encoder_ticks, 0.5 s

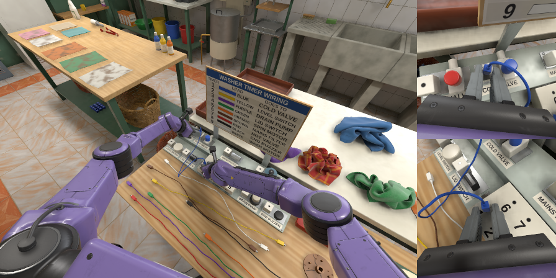R joints 68 -7 66 56 34 29 49, 558 180 66, 48 49 -73, 71 -70 0, 22. L joints 62 29 99 32 115 44 -79, 724 282 96, 53 -46 -71, -66 -75 0, 18. Torso joints 827. Base. Camera 124 25 800, 62 21 -76, 32 -95 0
2822,1966,2795,2681,2436,2382,2602,22,2754,2383,3169,2416,3352,2550,1151,18,827,0,0,2048

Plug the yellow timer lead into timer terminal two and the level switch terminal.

2889,2043,2806,2844,2388,2457,2641,18,2791,2512,3125,2619,3307,2517,1285,18,828,0,0,2048
